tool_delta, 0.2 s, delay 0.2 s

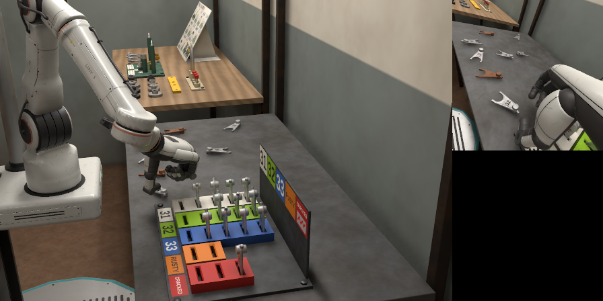R -172 616 1262, -12 97 23, 64 -10 76, 29, tips 23 31 155, 24 102 157, 9 62 105, -14 57 94, -30 55 84. Base. Camera 665, -1 38 92, 100 2 0

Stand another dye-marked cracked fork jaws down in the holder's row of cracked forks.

R514510525504521518500t500500500i500501499m500500500r500500500l500500499 B500500500
